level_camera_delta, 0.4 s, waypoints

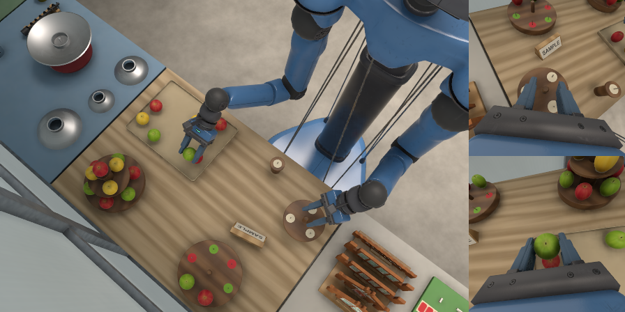R -154 1271 453, -44 69 -57, -80 -1 61, 47. L 235 1239 236, -67 73 -14, -21 0 98, 40. Base. Camera 1373, 0 94 33, 100 0 0

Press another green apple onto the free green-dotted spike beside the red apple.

R545500351499470499494 L500500500 B500500500
